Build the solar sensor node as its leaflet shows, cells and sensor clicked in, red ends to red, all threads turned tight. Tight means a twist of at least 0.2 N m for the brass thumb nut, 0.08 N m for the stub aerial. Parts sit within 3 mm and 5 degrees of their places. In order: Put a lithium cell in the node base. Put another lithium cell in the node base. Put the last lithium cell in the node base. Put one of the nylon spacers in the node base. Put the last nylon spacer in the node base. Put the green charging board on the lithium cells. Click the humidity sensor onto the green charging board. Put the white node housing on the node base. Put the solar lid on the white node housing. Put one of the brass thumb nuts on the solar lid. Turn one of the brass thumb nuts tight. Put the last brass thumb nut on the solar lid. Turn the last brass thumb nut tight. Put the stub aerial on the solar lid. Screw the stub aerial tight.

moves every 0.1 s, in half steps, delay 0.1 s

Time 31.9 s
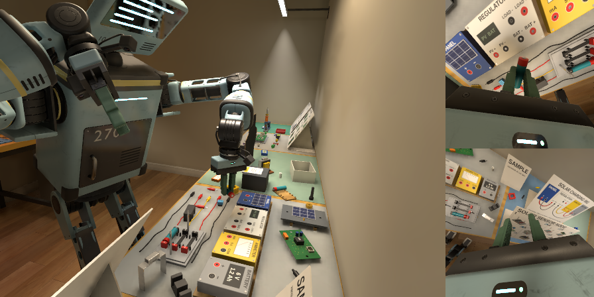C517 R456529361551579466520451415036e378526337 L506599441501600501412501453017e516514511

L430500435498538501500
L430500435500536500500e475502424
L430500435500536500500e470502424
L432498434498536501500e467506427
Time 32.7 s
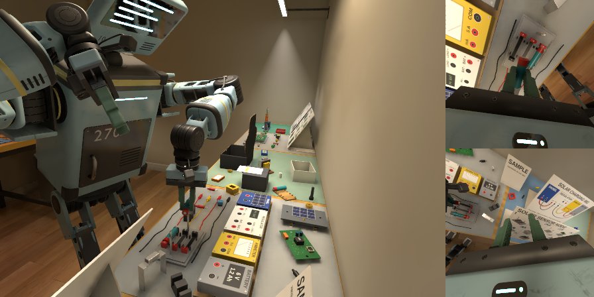C517 R456529361551579466520451415036e378526337 L477600414501600501400501507017e504517480

L493570492498528501500
L500562500498518501500
L501546502
L500522500
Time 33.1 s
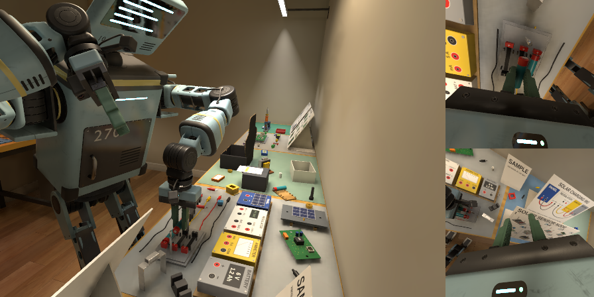C517 R456529361551579466520451415036e378526337 L474613411500600501404500527017e502527476

hold
hold
hold
L501510502502502499500
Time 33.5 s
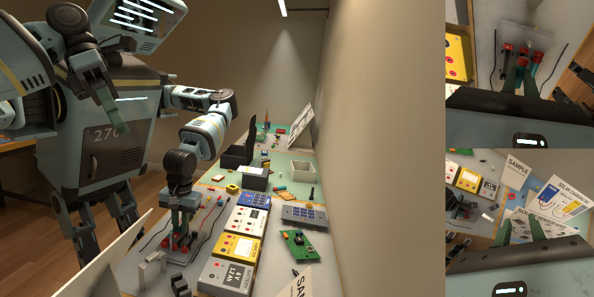C517 R456529361551579466520451415036e378526337 L473616411500600500404500528017e502528475

L501520502
L500524500
L500522500
L498522501
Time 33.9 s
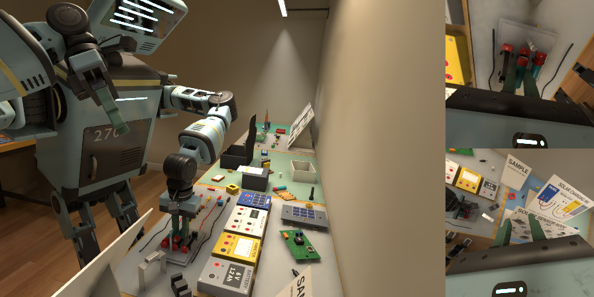C517 R456529361551579466520451415036e378526337 L474620411501600501404500528017e501531475

L499526503
L501526502
L501528504
L501532504502500499500
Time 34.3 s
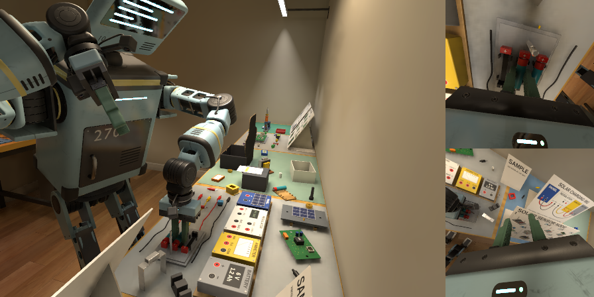C517 R456529362551579466520451415036e378526337 L473623411501600500404501529017e500533474

L501536504
L501536504
hold
R503502497 L501502497500500500500
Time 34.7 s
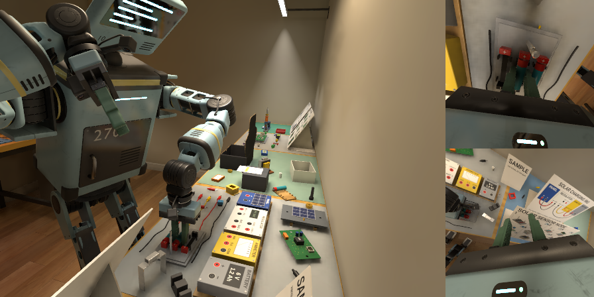C517 R455530362551579466520451415036e377526337 L473624411501600500404501529017e500534474

hold
hold
hold
hold
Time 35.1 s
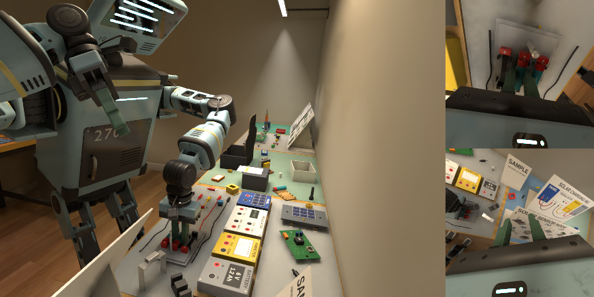C517 R456530361551579466520451415036e377526337 L473624411501600501404501529017e500534474

L501502497500500500510
L501502497500500500506
R500500500 L502502499
hold
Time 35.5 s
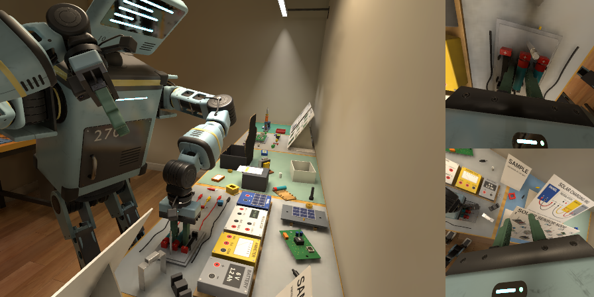C517 R456530361551579466520451415036e377526337 L474624411501600501404501529023e500534474

hold
hold
L501486502
L501470502
L500466500
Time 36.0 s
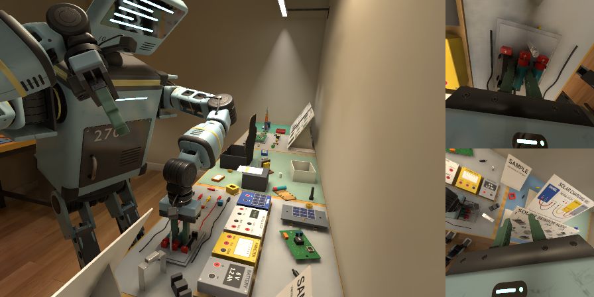C517 R456530361551579466520451415036e377526337 L474622411501600501404501529023e500533474

L498472501
L500484500
hold
hold
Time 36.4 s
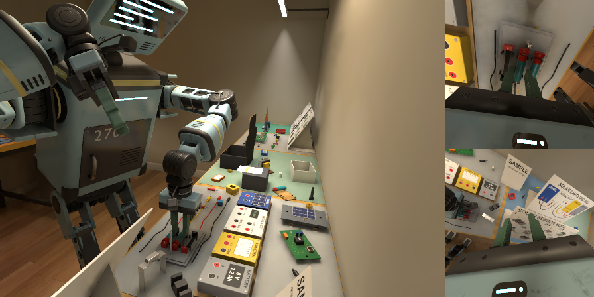C517 R456530361551579466520451415036e377526337 L474617411501600500404501529023e501530475

L500500500500500500477
hold
hold
hold
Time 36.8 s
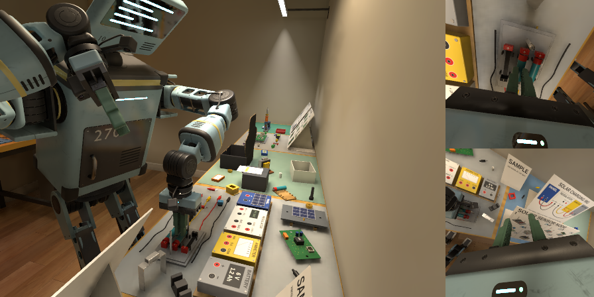C517 R456530361551579466520451415036e377526337 L474617411501600500404501529000e501530475

L500502500
L500508500
L500514500
L500518500
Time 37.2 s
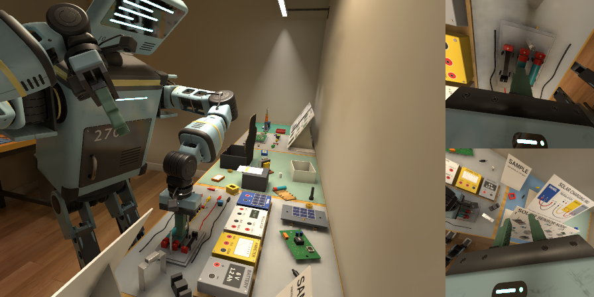C517 R456530361551579466520451415036e377526337 L474619411501600501404501528000e501531475

L500518500
L500522500
L500530500
L500536500
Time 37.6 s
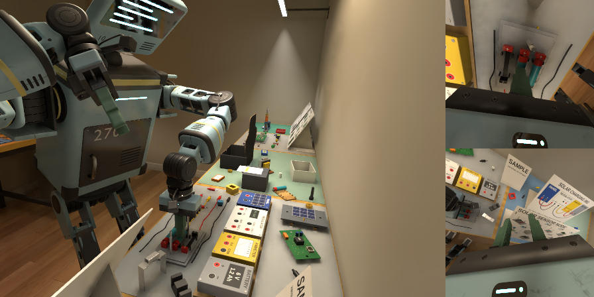C517 R455529362551579466520451415036e377526337 L474619411501600500404501528000e501531475

L500542500
L500544500
hold
hold
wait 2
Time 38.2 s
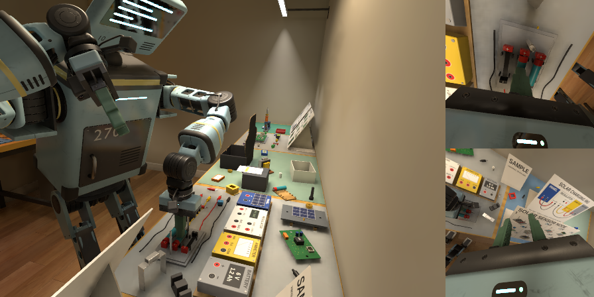C517 R455530362551579466520451415036e377526337 L474619411501600500404501528000e501531475

L500526500
L500508500
L500496500
L500486500
L500484500
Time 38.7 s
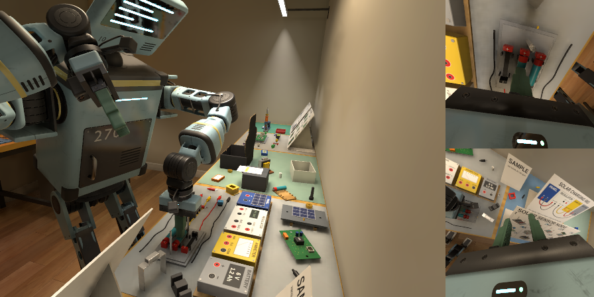C517 R456530361551579466520451415036e378527337 L474619411501600501404500529000e501531475

hold
hold
hold
hold
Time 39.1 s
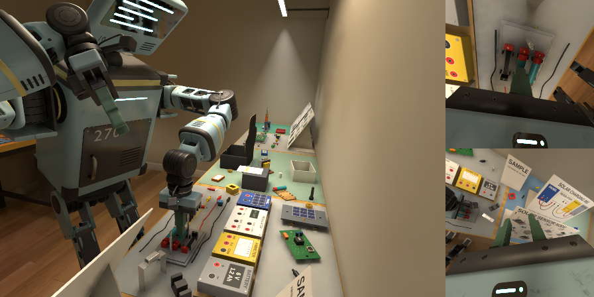C517 R456529361551579466520451415036e378526337 L474617411501600500404501529000e502530475

R500502500 L498478501500500500526
L498452501500502500500
L503424501500508500500
L507414508501514502500e510444520
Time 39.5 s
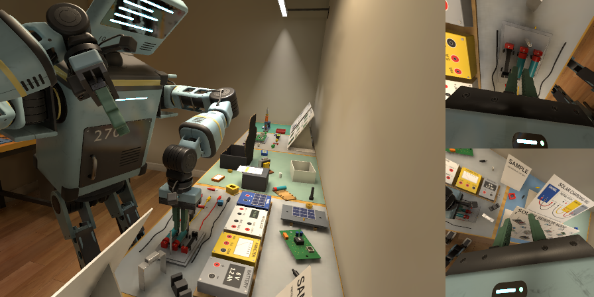C517 R456529361551579466520451415036e377526337 L474611411501600500404501529018e502526476

L529430532501516502500
L555458558500518500500
L570484576500518500500
L575496578500518500500
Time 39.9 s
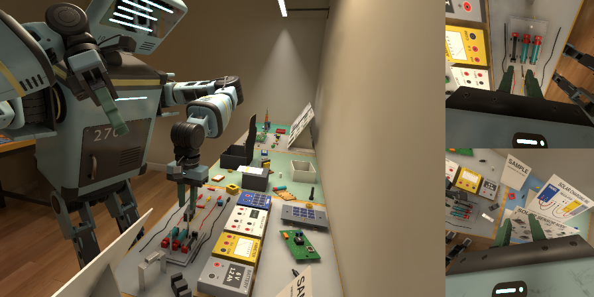C517 R456530361551579466520451415036e377526337 L480597417501600500408501540026e507517485

L575502578503516501500
L575500576502516499500e527494586
L575500578500516500500e521494588
L575500578500516500500e516496592
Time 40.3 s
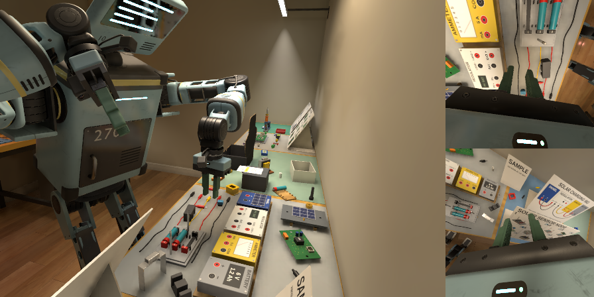C517 R456530361551579466520451415036e377526337 L496596434501600500414501551026e515515505

L575500578500516500500e511500588
L575502578502518499500e506504581
L575502578502518499500e501506581
L575500578500516500500e497504576
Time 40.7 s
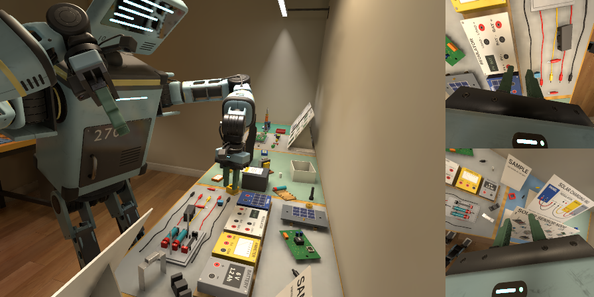C517 R456530361551579466520451415036e377526337 L513596451501600500421500562026e517515524

L575500578500516500500
L575502578500516500500
L575500578500516500500
L575500578500516500500
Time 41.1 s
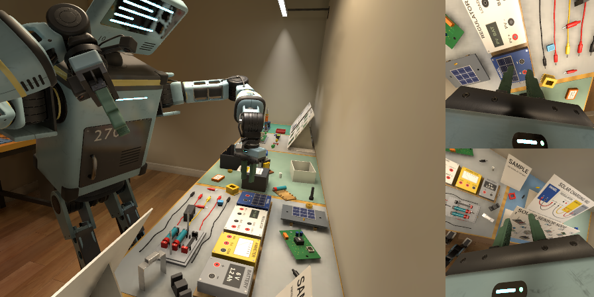C517 R456530361551579466520451415036e377526337 L529596469501600500430500571026e516517541

L575500576502516499500e488502546
L575500576502518499500
L575500576500518500500
L575502578500516500500
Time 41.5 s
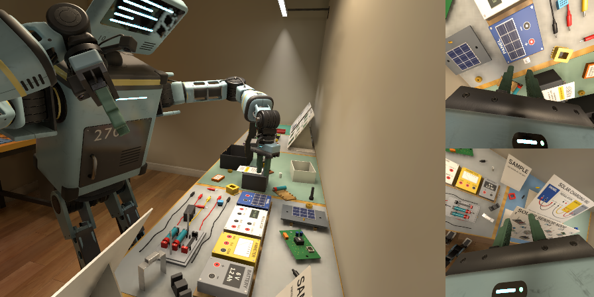C517 R456530361551579466520451415036e377526337 L547596488500600501440500580026e513519554

L575500578500516500500
L575502576500518500500
L569518572499518498500
L561536562501518497500e503514497
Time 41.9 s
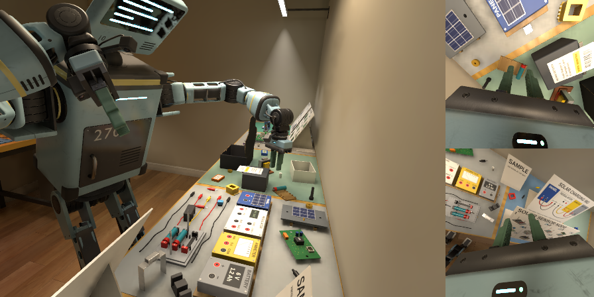C517 R456530361551579466520451415036e377526337 L561596502499600500449499586026e511521558

L536562538502516499500e507520484
L515578511500512500500
L502570499499508498500
L497550499
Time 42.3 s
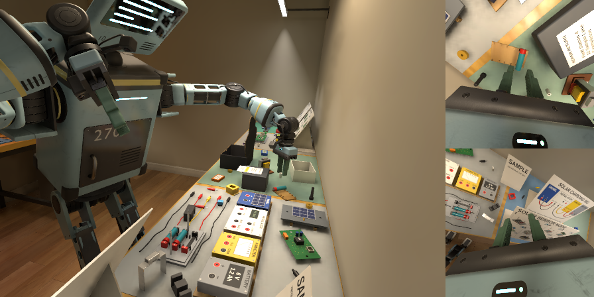C517 R456529361552579466520451415036e377526337 L570608511500600501460499591026e513526555

L499522498
hold
hold
L501518502
